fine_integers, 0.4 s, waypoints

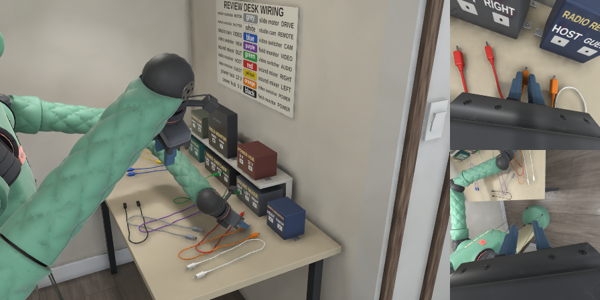R 437 -566 546, 8 52 -85, 16 -85 -50, 30. L 843 -157 18, 70 9 -71, 13 -99 0, 13. Base. Camera 199 -1352 890, 40 83 -39, 90 -44 -1
43691,-56648,54578,-25921,-1729,-1646,2996,84316,-15699,1798,-28552,-1838,-11793,1254,0,0,0

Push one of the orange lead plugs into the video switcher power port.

43729,-56653,54565,-25919,-1731,-1648,2996,84141,-15731,3206,-28544,-1829,-11781,625,1,-3,-3
